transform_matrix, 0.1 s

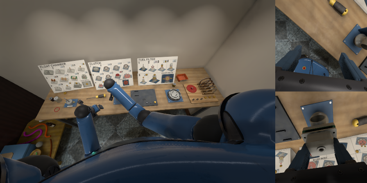R 578 80 168, 35 -5 -94, 13 99 -1, 58. L 418 250 174, 37 4 -93, 40 -91 13, 94. Base. Camera 99 -14 864, 53 -11 -84, -21 -98 0
right matrix: -0.929 0.125 0.347 0.578 0.115 0.992 -0.049 0.080 -0.351 -0.006 -0.936 0.168; gripper: 0.058
left matrix: 0.836 0.404 0.371 0.418 0.421 -0.906 0.037 0.250 0.351 0.125 -0.928 0.174; gripper: 0.094
base: 0.000 0.000 0.000

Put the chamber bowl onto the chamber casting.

right matrix: -0.929 0.125 0.348 0.578 0.115 0.992 -0.049 0.080 -0.351 -0.005 -0.936 0.164; gripper: 0.048
left matrix: 0.836 0.404 0.371 0.418 0.421 -0.906 0.037 0.250 0.351 0.126 -0.928 0.174
base: 0.000 0.000 -0.001
